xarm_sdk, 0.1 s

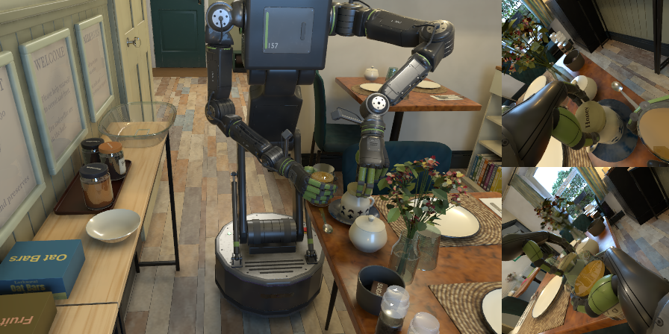R 455 99 814, 30 94 -14, 95 -31 0, 36, tips 17 14 123, 21 68 124, 5 62 124, -12 67 121, -27 81 109. L 531 149 849, 2 -5 -100, -98 21 -3, 58, tips 15 -10 124, 24 -84 125, 6 -84 125, -10 -42 56, -22 -42 51. Camera 1405 -245 1365, -89 9 -45, 9 100 2
right.set_servo_cartesian([455.1, 98.7, 813.8, -179.6, -82.2, 71.8])
right.set_gripper_position(317)
right.move_thumb(17.4, 13.8, 123.1)
right.move_index(20.6, 67.6, 123.6)
right.move_middle(4.5, 61.8, 123.7)
right.move_ring(-12.1, 67.2, 120.8)
right.move_little(-27.3, 81.0, 108.9)
left.set_servo_cartesian([530.9, 148.6, 849.4, -178.5, -2.5, -101.9])
left.set_gripper_position(517)
left.move_thumb(15.0, -10.3, 124.5)
left.move_index(24.2, -83.7, 125.3)
left.move_middle(5.6, -83.7, 125.2)
left.move_ring(-10.0, -42.0, 56.1)
left.move_little(-22.0, -42.0, 51.1)

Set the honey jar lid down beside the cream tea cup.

right.set_servo_cartesian([455.2, 98.4, 814.5, -179.4, -81.9, 71.6])
right.set_gripper_position(187)
right.move_thumb(20.0, 44.4, 118.6)
right.move_index(20.4, 51.7, 120.4)
right.move_middle(4.6, 60.1, 122.8)
right.move_ring(-11.9, 62.0, 119.4)
right.move_little(-27.0, 79.1, 109.1)
left.set_servo_cartesian([531.2, 148.6, 843.6, -178.5, -2.5, -101.8])
left.set_gripper_position(386)
left.move_thumb(18.7, -52.2, 113.5)
left.move_index(22.1, -61.3, 122.2)
left.move_middle(6.0, -63.2, 120.8)
left.move_ring(-10.5, -41.5, 56.7)
left.move_little(-21.6, -42.0, 51.0)
